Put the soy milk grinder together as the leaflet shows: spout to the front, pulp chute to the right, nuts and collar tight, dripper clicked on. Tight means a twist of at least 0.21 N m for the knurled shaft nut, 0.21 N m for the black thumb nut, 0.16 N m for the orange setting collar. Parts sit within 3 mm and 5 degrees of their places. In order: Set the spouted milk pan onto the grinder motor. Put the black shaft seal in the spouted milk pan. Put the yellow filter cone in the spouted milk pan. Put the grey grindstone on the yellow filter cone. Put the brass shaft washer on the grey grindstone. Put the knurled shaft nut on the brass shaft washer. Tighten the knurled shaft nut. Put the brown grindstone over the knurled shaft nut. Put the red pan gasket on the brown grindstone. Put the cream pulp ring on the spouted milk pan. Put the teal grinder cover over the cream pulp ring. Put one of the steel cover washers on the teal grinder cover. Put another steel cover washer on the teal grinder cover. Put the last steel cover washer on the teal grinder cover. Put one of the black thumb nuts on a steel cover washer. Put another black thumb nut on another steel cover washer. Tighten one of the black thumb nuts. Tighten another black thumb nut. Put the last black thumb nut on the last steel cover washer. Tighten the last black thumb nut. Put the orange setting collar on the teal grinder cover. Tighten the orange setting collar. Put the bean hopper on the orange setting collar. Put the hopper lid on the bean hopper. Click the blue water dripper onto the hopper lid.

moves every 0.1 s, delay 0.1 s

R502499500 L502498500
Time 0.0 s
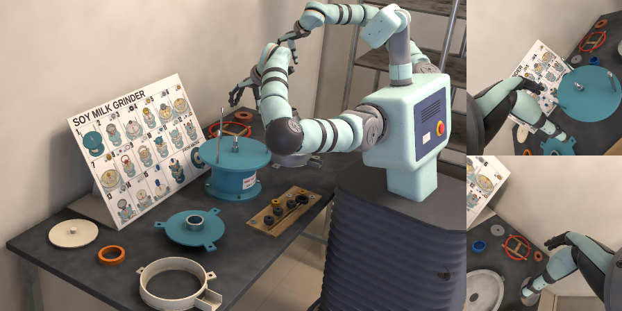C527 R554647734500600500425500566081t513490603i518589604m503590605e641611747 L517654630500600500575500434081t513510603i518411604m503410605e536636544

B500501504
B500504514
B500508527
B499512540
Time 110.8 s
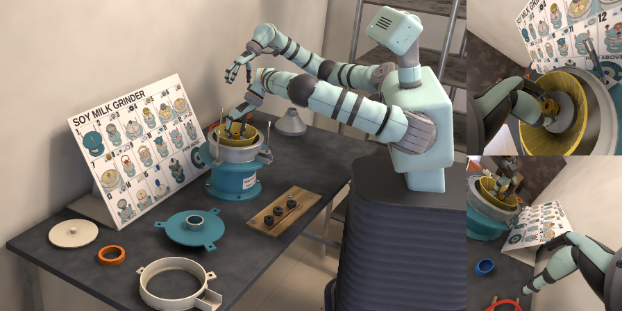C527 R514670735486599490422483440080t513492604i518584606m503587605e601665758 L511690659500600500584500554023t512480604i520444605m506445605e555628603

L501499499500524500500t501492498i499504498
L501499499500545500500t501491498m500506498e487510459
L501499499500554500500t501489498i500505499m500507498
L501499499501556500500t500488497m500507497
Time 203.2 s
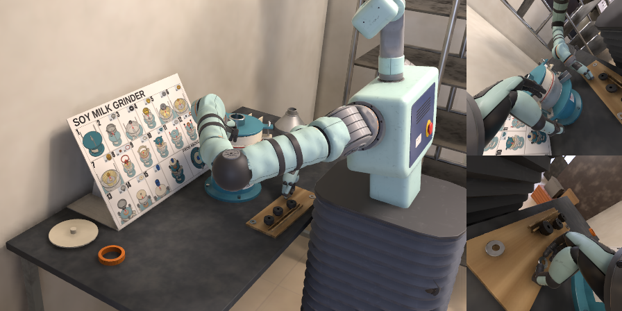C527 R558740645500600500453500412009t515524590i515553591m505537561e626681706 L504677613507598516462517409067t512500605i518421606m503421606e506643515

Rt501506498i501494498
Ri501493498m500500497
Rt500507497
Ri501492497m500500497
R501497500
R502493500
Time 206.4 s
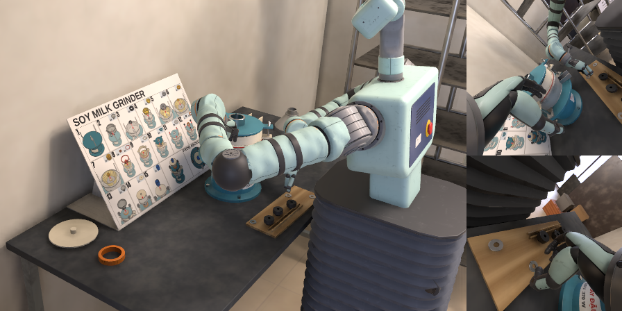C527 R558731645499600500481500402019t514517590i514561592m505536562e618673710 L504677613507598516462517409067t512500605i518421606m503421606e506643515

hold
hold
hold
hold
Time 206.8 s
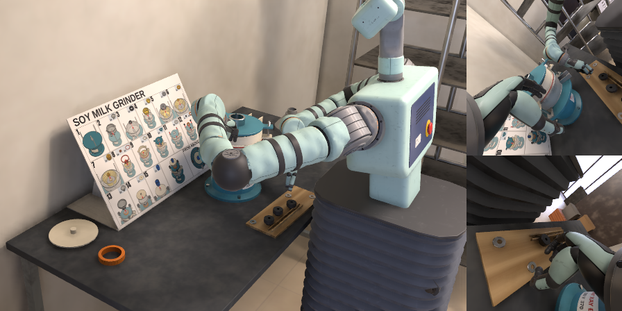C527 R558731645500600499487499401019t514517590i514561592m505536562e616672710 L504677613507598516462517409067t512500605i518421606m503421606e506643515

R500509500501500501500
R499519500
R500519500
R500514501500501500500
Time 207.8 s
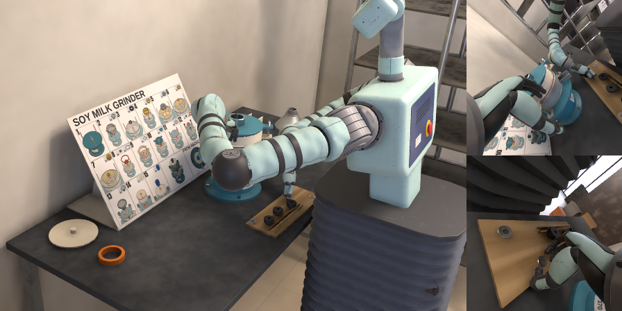C527 R558739645500600500486500401019t514517590i514561591m505536562e617676707 L504677613507598516462517409067t512500605i518421606m503421606e506643515

R501501500t500503500i500497500
Rt500505500i500495500
hold
Ri500496501
Ri500496501
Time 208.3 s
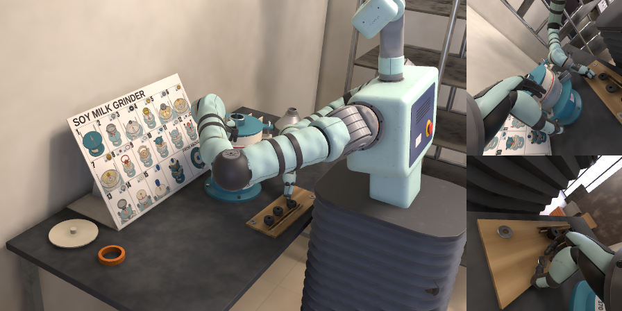C527 R558740645500600500486500401013t514521590i514557591m505536562e617676707 L504677613507598516462517409067t512500605i518421606m503421606e506643515

Rt500502500i500496501
Rt501502500i501496500
R501501501t501503500i501496500
Rt500499500i500499500
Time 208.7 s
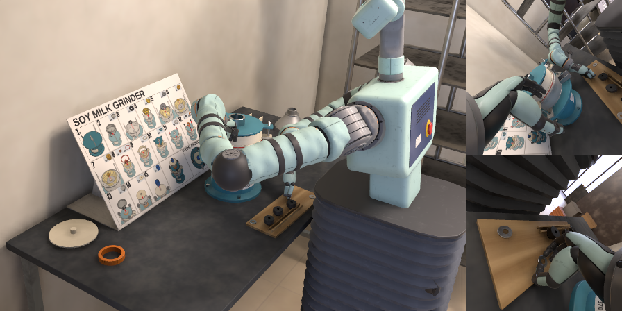C527 R558740645500600500486500401009t514523590i515554591m505536562e617676707 L504677613507598516462517409067t512500605i518421606m503421606e506643515

Rt500502499i500497499m500500499
R501500500m500500498
Rt500503499i500497499m500500497
Rm500500497
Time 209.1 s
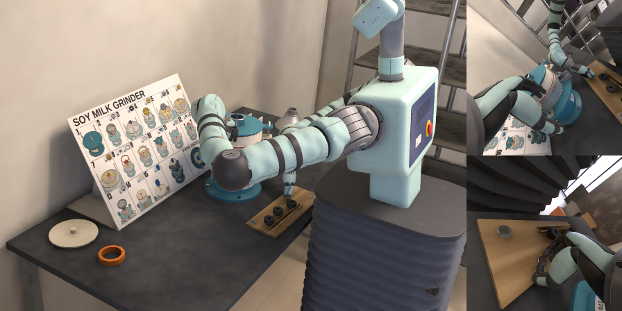C527 R558740645500600500486500401009t514524590i515553591m505536561e617676707 L504677613507598516462517409067t512500605i518421606m503421606e506643515

hold
R501500500i501496499m500500498
R501498500
R501495500
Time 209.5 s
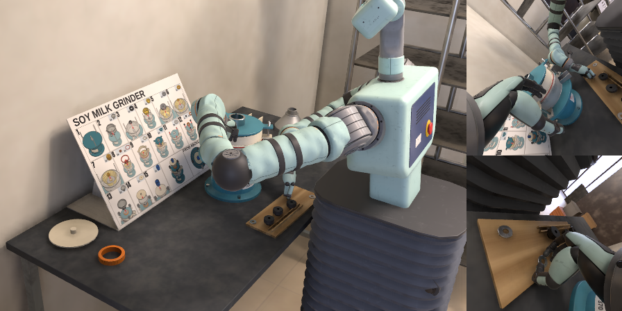C527 R558739645500600500486500401008t514524590i515553591m505536558e617676707 L504677613507598516462517409067t512500605i518421606m503421606e506643515

R501492500t500503499i500495499
R501493500
Rt500505498i501494498m500501498
Rt500506498i501493497
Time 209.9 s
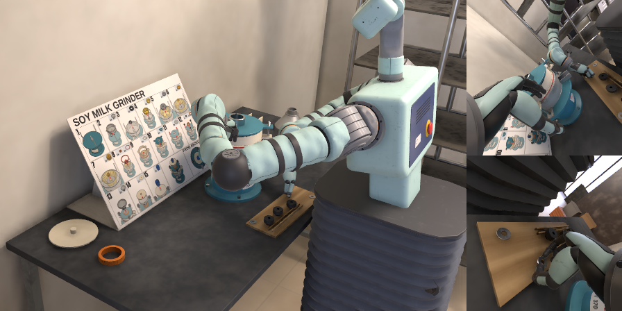C527 R558737645500600500486500401008t514524591i515553592m505537557e617675708 L504677613507598516462517409067t512500605i518421606m503421606e506643515

Rt500507497i501492496m500500498
R501498500t501508497m500500498
R501493500
R501487500
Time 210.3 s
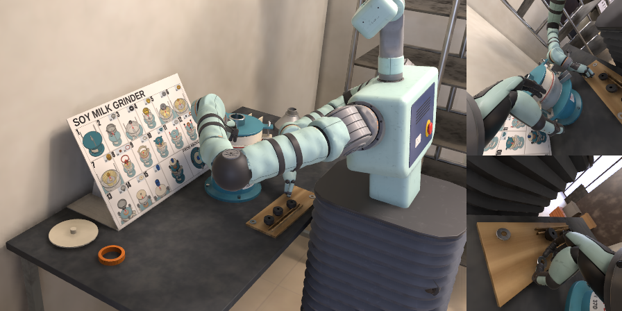C527 R558736645500600500486500401008t515524591i515552592m505537554e617675708 L504677613507598516462517409067t512500605i518421606m503421606e506643515

R501482505500502500500t500509496m500501498
R502477511500504499500
R502473518500505499500
R502470525500506498500
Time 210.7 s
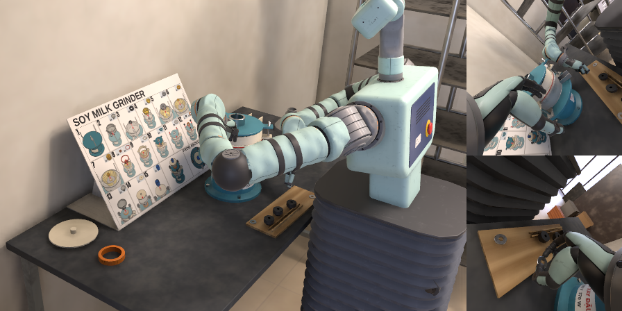C527 R558727650501600500481500402009t514524591i515552592m505538553e619670712 L504677613507598516462517409067t512500605i518421606m503421606e506643515

R501468528499506498500
R499468529499506498500
R497469529499506498500
R496469529499507498500
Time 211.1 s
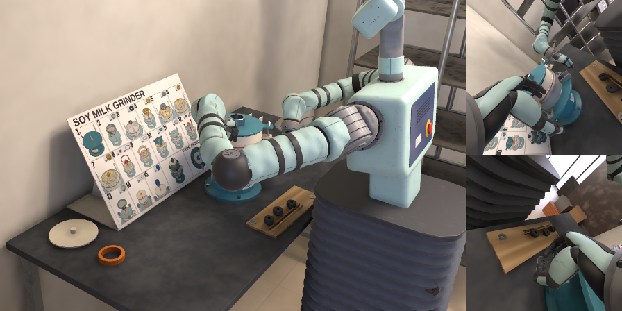C527 R557713663503600499472500404008t514524591i515552592m505538553e624660718 L504677613507598516462517409067t512500605i518421606m503421606e506643515

R495469528499507498500
R493469528499507498500
R491469527500508498500
R489469526500508498500
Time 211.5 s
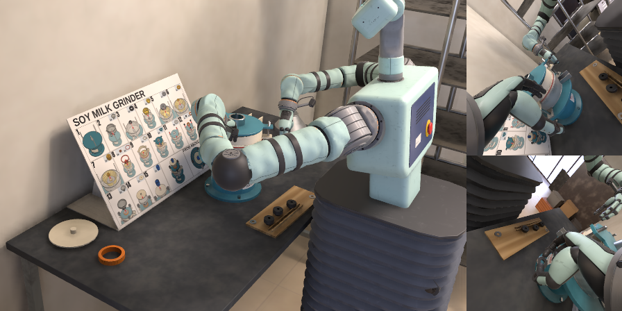C527 R553700675506600497461500408008t514524591i515552592m505538553e626652721 L504677613507598516462517409067t512500605i518421606m503421606e506643515

R487468525499508498500
R484469523499509497500
R480469522499509497500
R477471520499509498500
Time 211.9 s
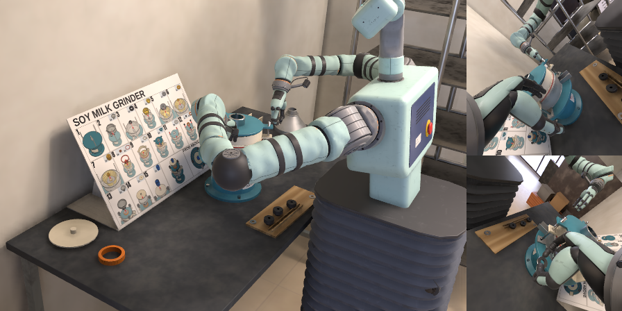C527 R546687686510599494449500414009t514524591i515552592m505538553e622645722 L504677613507599516462517409067t512500605i518421606m503421606e506643515

R474472516498510498500
R471474512498511498500
R467477508499511498500
R465479505499511499500
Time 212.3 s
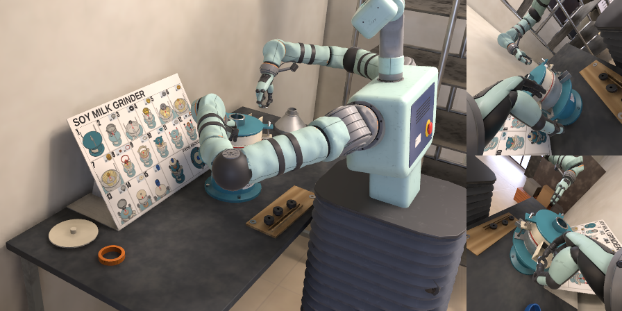C527 R532676691513599490436500423009t514524591i515552592m505538553e612640720 L504677613507599516462517409067t512500605i518421606m503421606e506643515

R463483500499511499500
R461487496499510499500
R461491492499510499500
R461495488498510499500
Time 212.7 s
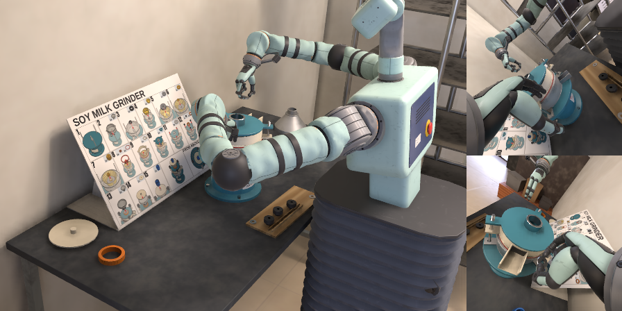C527 R515670690514598485425500434009t514524591i515552592m505538553e597637714 L504677613507599516462517409067t512500605i518421606m503421606e506643515

R462500485498510499500
R465505484499510499500
R476510488500508500500
R487512493500505501500
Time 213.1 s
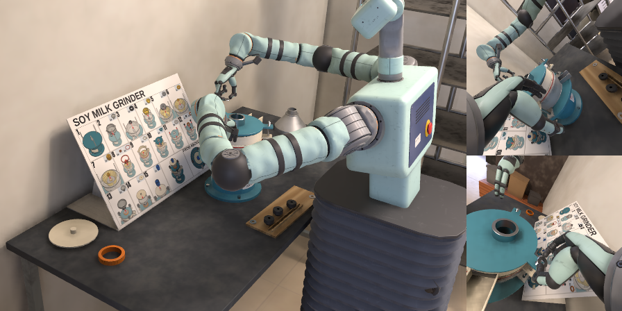C527 R500672684514597480417501445009t514524591i515552592m505538553e585637705 L504677613507598516462517409067t512500605i518421606m503421606e506643515

R496508496i502491496
R501502499500501501500
hold
hold
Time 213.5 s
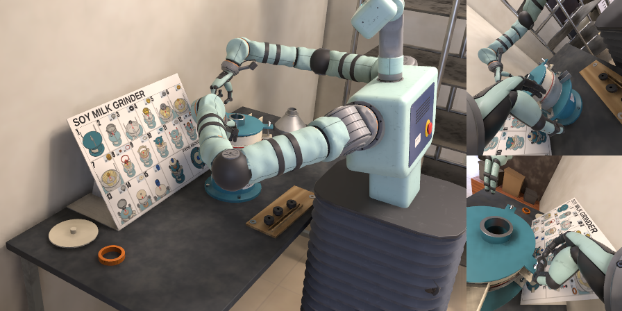C527 R499674683513597480416500446008t514524591i515552592m505538553e584639704 L504677613507598516462517409067t512500605i518421606m503421606e506643515

hold
hold
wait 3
R503500499
R503501499
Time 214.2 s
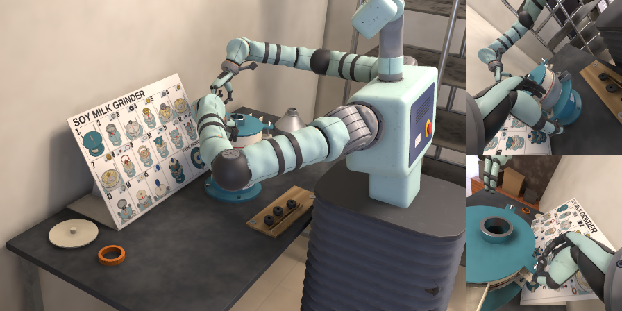C527 R499675682513597480416500446008t514524591i516552592m505538553e585639705 L504677613507598516462517409067t512500605i518421606m503421606e506643515

R502502500
R502505500
R502507499
R502507499
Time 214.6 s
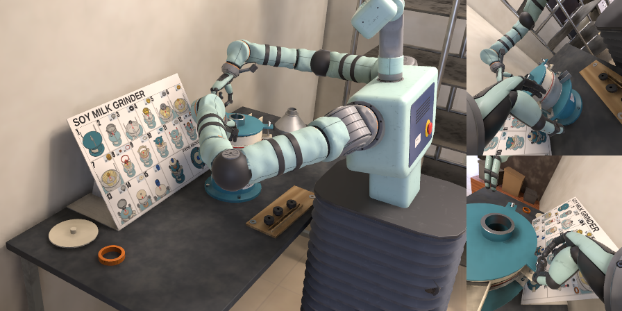C527 R499677682513597480416500446008t514524591i516552592m505538553e585641705 L504677613507598516462517409067t512500605i518421606m503421606e506643515

R502507500
R502506500
hold
hold
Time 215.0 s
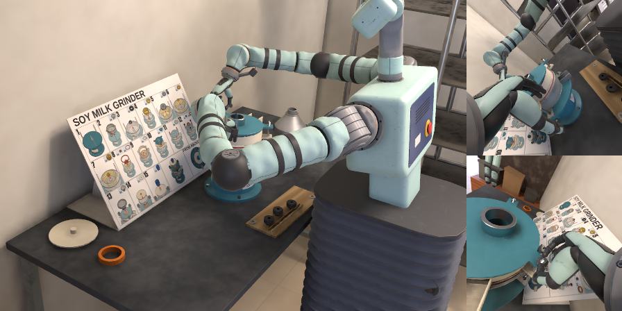C527 R499680682513597480416500446008t514524591i516552592m505538553e585642704 L504677613507598516462517409067t512500605i518421606m503421606e506643515

hold
Lm500501499
Lt500502500i498497500m500513497
Lt500506500i497493500m500531485
Lt500509499i496491498m501536469
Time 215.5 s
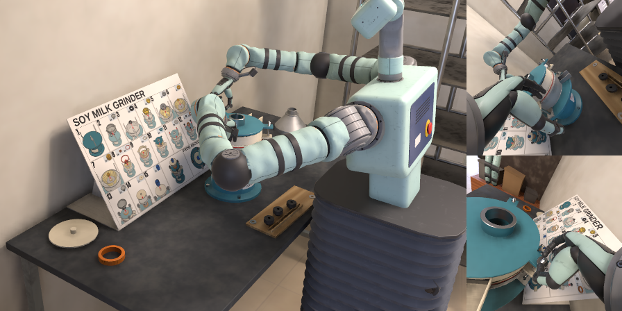C527 R499680682513597480416500446008t514524591i516552592m505538553e585642704 L504677613507598516462517409064t512503605i516417606m503436601e506643515

Lt501508498m502528465
Lm501513475
Rt502508497i501491495 Lm501504489
Li499499500m500502494
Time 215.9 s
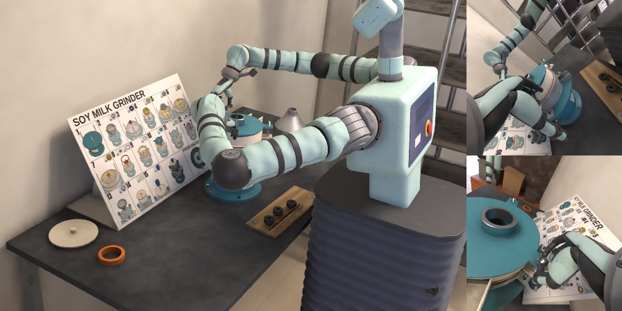C527 R499680682513597480416500446008t514524591i515552592m505538553e585642704 L504677613507598516462517409061t513510603i514411604m505463567e506643515

Lm500500496
hold
hold
hold
